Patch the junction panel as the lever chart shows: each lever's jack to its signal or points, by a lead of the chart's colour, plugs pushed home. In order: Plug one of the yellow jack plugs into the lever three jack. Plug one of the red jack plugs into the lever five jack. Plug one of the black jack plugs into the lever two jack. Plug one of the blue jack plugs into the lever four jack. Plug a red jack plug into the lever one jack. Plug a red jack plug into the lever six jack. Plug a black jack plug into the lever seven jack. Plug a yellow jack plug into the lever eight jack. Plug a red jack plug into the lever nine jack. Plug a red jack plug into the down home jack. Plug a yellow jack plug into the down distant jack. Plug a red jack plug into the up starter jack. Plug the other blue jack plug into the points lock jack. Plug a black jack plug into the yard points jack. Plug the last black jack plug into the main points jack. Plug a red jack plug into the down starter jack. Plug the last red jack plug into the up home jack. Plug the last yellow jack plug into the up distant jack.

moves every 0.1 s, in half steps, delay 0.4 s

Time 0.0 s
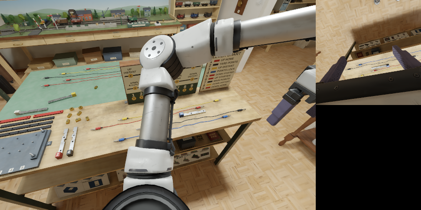C545 R579566304499600500402499479110e498539328

hold
B500500495
B500500481
B500500463
B500500448
B500500440
B500500440
B500500447
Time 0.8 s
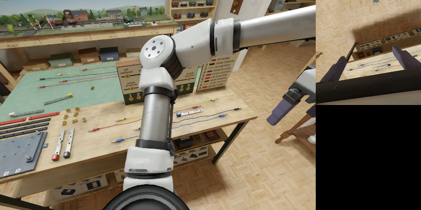C545 R581566303500600500402500480110e499539328

B500500460
B500500477
hold
hold
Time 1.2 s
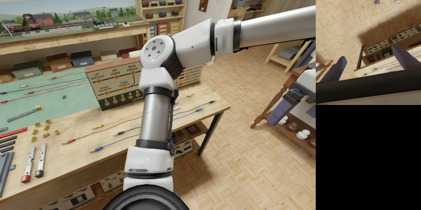C545 R586567305499600500402499479110e503540329

hold
hold
hold
R490502507498492500460
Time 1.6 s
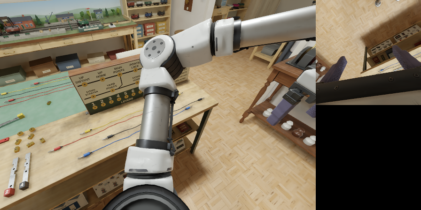C545 R584563303499600500402499480110e504536327

R478504512496482498460
R462508524492468498460
R448510535490454496500
R438512541490446494460
R434512541490444494460
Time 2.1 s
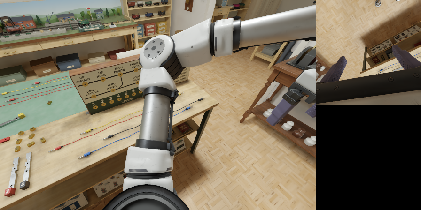C545 R583563303499600500403499478110e503536328

R435512541488442492467
R435512543490442490500
R435512543492444490500
R435512543492444490500
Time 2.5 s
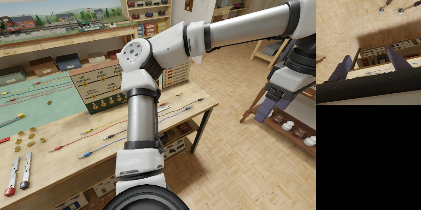C545 R573566309503600494414500449077e488539329

R435514543492442488500
R435514543494442488500
R435512543496444488500
R437512543498444488500
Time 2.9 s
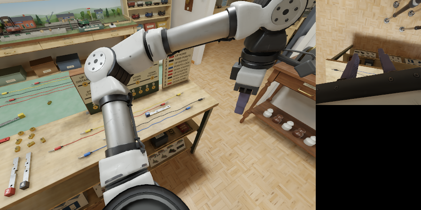C545 R559568318514599490442500418044e467543325

R437512543500442488500
R435512543502442488500
R435512543502444488500
R435512543502444486500
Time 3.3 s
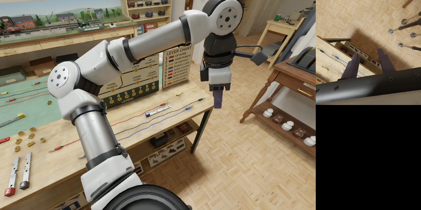C545 R545571327526596494481499402044e447548317

R435514543504442488500
R435512545506442488500
R435512545508442490500
R435512545510442490500
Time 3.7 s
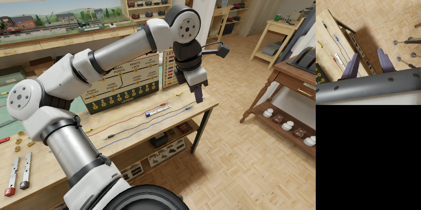C545 R531574336534594508523500403044e432552305

R435512543510444492500
R433512543510444492500
R433512543512442492500
R435514543512442494500
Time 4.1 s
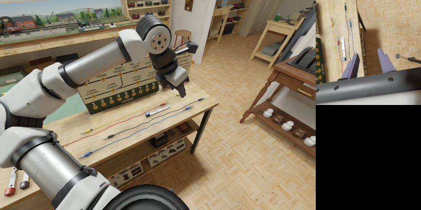C545 R517577346535590527561499421044e421554291

R435512543512442496500
R435512545512442498500
R433512543514442498500e504480490
R433512543514442500500
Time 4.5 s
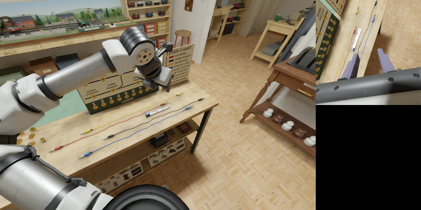C545 R503579355525585546588499453044e415552280

R433512543514442502500
R435512543514444502500
R440512537512448504500e510508536
R448510533508454504500e509522544
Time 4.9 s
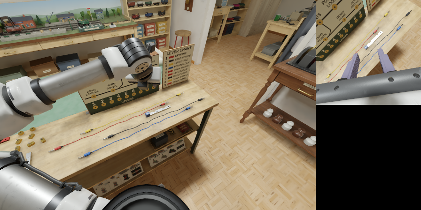C545 R489582364504580560600500494044e415548275

R464508524506468504500
R478504514504480502500
R490502504502490502500
hold
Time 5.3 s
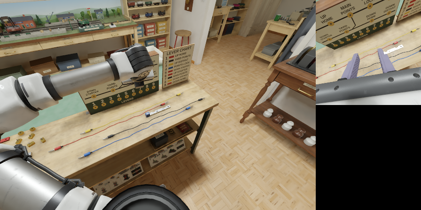C545 R475584372477573564594500533044e417545279

hold
hold
R490510498500492500500
R476524494500482500500
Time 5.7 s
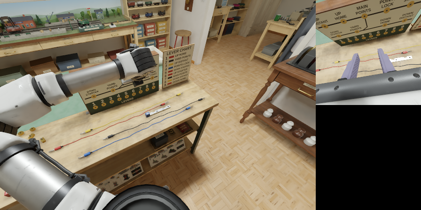C545 R469586376465571562587500549044e419546284

R456544493500468500500
R440560489500454500500
R428570485500446498500
R424574483500442500500
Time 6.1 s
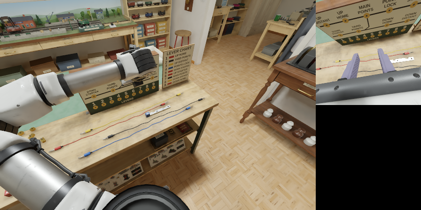C545 R468587376463570560585500553044e419546284

R424576483498440500500
R426576485498442500500e510520528
R426576483498442500500e512512526
R426574483500442500500e514506526
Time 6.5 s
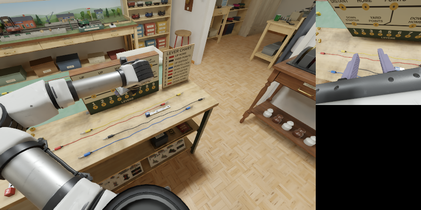C545 R455600373445571545563499578044e420549287

R426576483500442500500e514514528
R426576483500442500500e514514528
R426576483500442498500e512522526
R424576483500442498500e508540524
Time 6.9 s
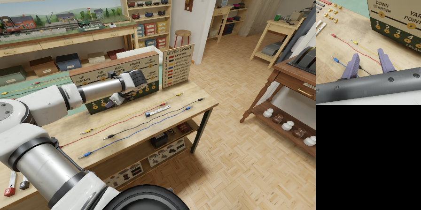C545 R438616369431571517524500597044e421554292

R422584483500446500500e502566520
R420590483500452500500e500570514
R428588483500464500500e500564508
R440576487500478500500
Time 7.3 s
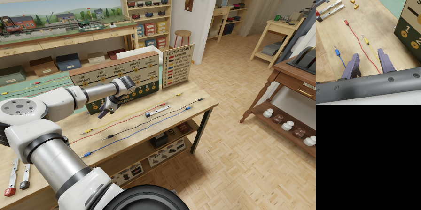C545 R422632365431571487481500598044e424558298

R458556491500488500500
R474534496500494500500
R488516498
hold
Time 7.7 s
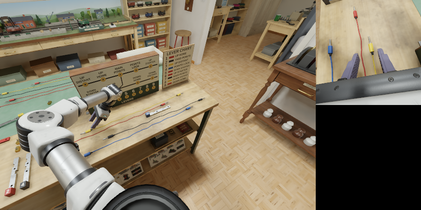C545 R408648362438571467453500588044e425572301

hold
hold
R500500500500500500479
R498502500500502500500
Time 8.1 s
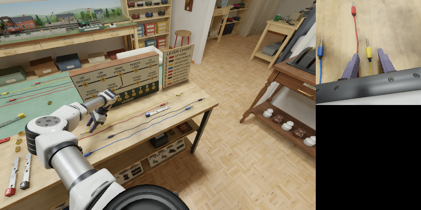C545 R402657361440571463447500585044e425578302

R496504498
R496506496500504500500
R494506496500506500500
R494506496
R494506496500504500500
R496506496500506500500
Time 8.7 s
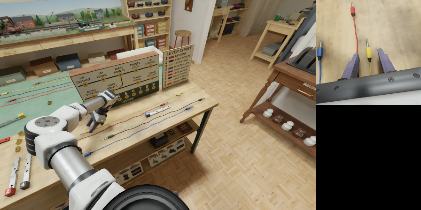C545 R401657360440571463448500586044e425578301

R494506498
R496508498
R500512500
R500512500
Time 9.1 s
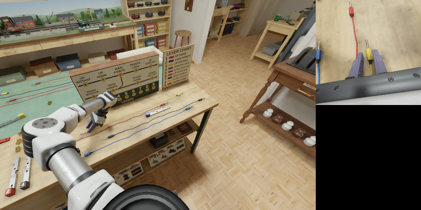C545 R400659360438571465451500587023e424578300

R500512500
R500500500
R500498500
hold
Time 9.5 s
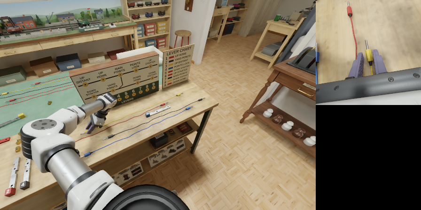C545 R399660359438571467453500588023e423578300

hold
hold
hold
R500500500500500500477
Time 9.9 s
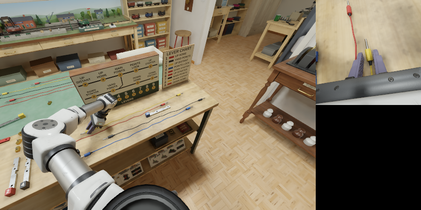C545 R399661359438571467453500588023e423579300

R500498500
hold
R500498500
hold
hold
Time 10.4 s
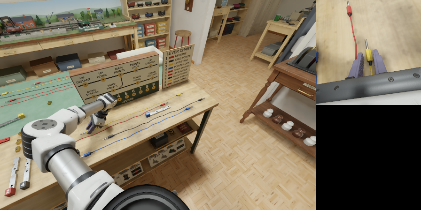C545 R399660359438571467453500588023e423579300

hold
hold
hold
hold
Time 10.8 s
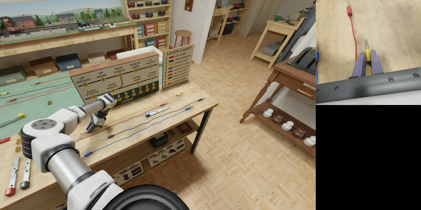C545 R399660359438571467453500588013e423578299

hold
hold
R500502500
R500504500
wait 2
R500486500
R500466500500502500500
R506436506502508500500
R514420510500516500500
R528438522500530500500
R540470531500544500500
R546492537500550502500
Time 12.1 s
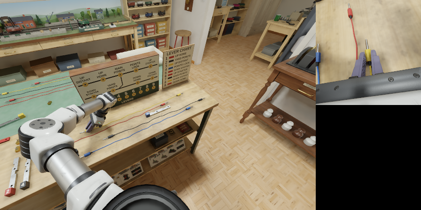C545 R399658359438571467453500588013e423576299

R546496537500550502500
R548496537500550500500
R548496537500550498500
R548496537500552500500
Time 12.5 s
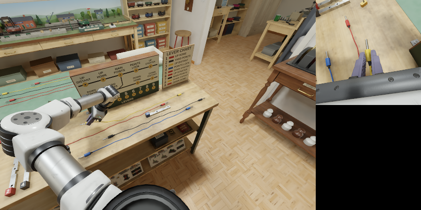C545 R405645364432571481473500596013e421566296

R548496537502552500500
R548494537502550500500
R546494537500550500500
R548496537500550500500
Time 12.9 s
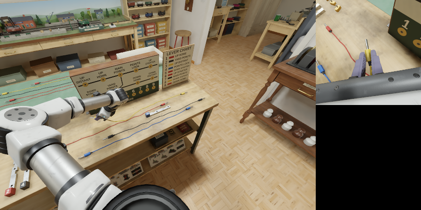C545 R414644371429570503505500600013e422562296

R546498537500550498500
R542500539502550498500
R533508544502550500500e494496490
R513526548500546500500e496508496
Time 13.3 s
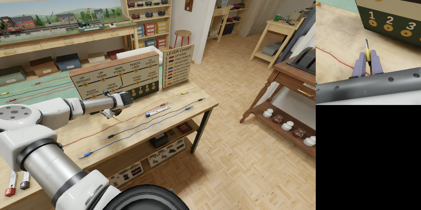C545 R424643379435570529541500591013e421559294

R491540550500540500500e494524498
R483538540500528500500e494526500
R486526526502516500500e498518502
R494512512e498510502
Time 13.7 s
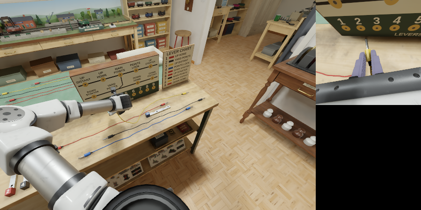C545 R434644388453571553574500567013e420558292

R496504504500502500500
hold
hold
R496498506
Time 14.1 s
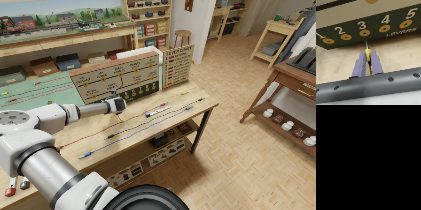C545 R432651396465571562587500549013e419562292

R490496512
R488498514
R488500514
R492500514
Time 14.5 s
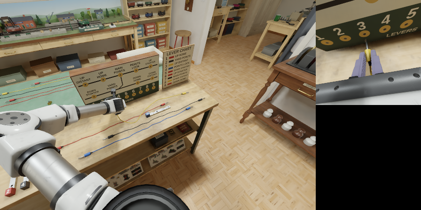C545 R431652397466571562587500549013e419562292

R494500512
hold
R498502502500498500500
hold
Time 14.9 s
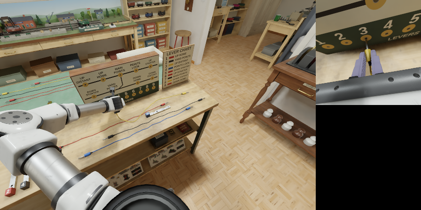C545 R429651400466571562587500549013e420562293

hold
R494500506
R490500514
R486502520
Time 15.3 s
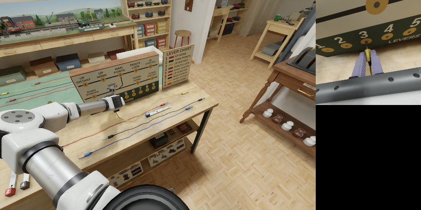C545 R429651401466570562587500549013e420563294

R482500528
R480502530
R480502528
R480504530
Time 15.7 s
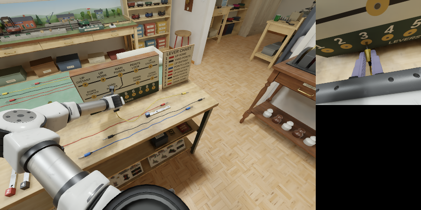C545 R428651402466571562587500549013e421563294

R480504530e508506514
hold
hold
R496502502
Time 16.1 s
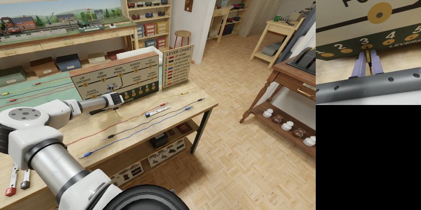C545 R421650405465572560586500550014e418563296

R500502494
hold
R500502494
hold
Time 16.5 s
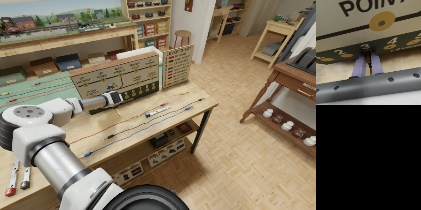C545 R425651408466571561587500549013e423563298

hold
R500500500500500500500
hold
hold
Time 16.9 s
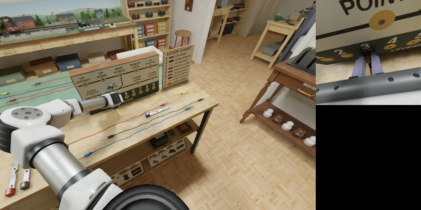C545 R425651407466571562587499549013e422564297

hold
R500500500
hold
hold
hold
R500500500500500500512
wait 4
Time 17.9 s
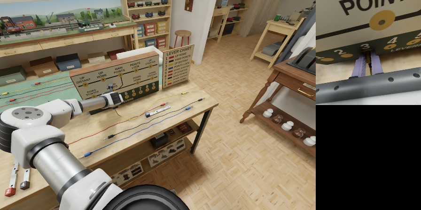C545 R425651407466571562587499549013e422564297

hold
R502496498
R506484486
R514468470
R525444452
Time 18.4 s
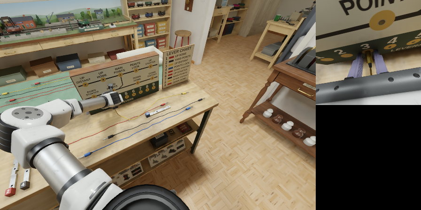C545 R425651407466571562587499549025e422564297

R539424444500504500500e491428456
R561418443498518500500e485442444
R583424449498532500500e475474436
R599436459500546500500e475490442
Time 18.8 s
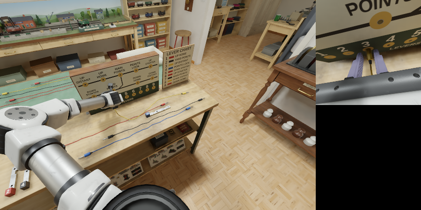C545 R427648404466571562587499549025e421561294

R610444469500554500500e479500452
R614450473500558502500e488494466
R614452475500560500500e494492474
R614452475500560500500e494498482
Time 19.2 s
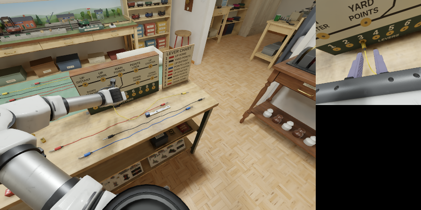C545 R439632393473571565592500538025e417550283

R610452475500558500500e498496492
R602458477500552500500e502492500
R586464481500544500500e500506506
R562474485500532498500
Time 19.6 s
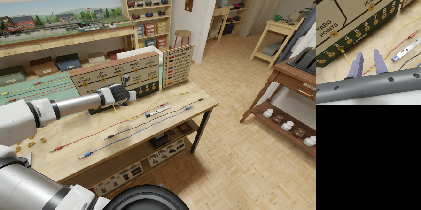C545 R463621386501571570600500499025e415549275

R538484492500520498500
hold
R506498500
hold
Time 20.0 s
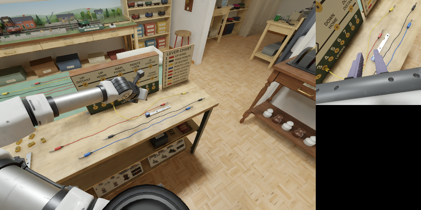C545 R483612382526571565593501462025e415549275

hold
hold
hold
R498502500
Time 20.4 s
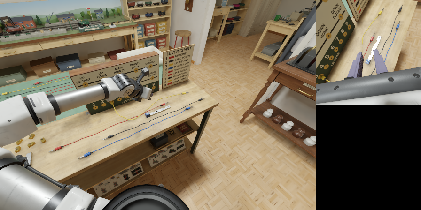C545 R489610381532571563589500454025e415549275

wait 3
B500500506
B500500519
B500500532
B500500534
B500500522
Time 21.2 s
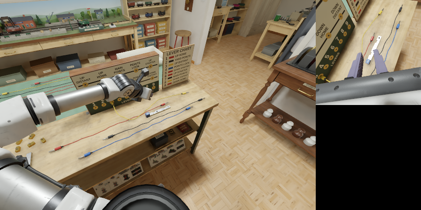C545 R488610381532571563589500455025e415549275

hold
hold
hold
hold
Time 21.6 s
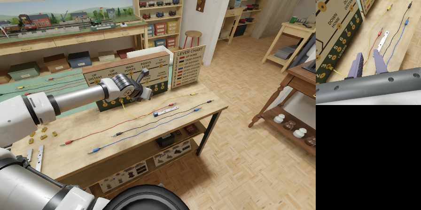C545 R484613382530571564591500458025e414553274

R502500502500500500518
R510506508500506500500
R521520519500512500500
R539544533500522500500
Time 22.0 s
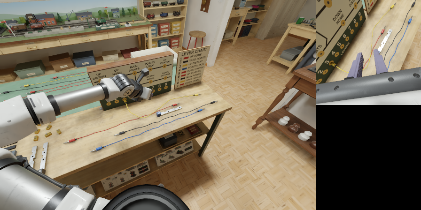C544 R487607385531571563590500456025e415547278

R558562546500530500500
R568572554500536500500
R572576556500538500500
R570578556500538500500
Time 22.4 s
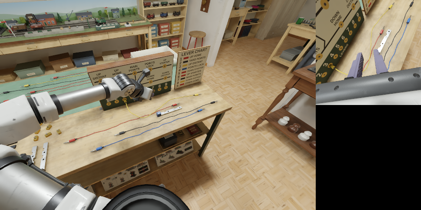C544 R489609386534571562588500452028e416548281

R570578556502536498500
R568580554502530498500
R564584550500522500500
R554580544500514502500
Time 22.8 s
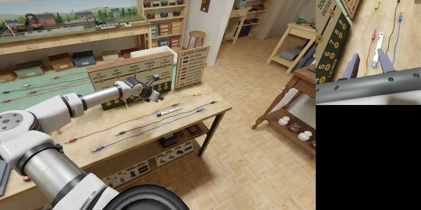C544 R503623397548571551573500432043e421563298

R544572536500508500500
R530550526502504500500
R516530516
R506512508
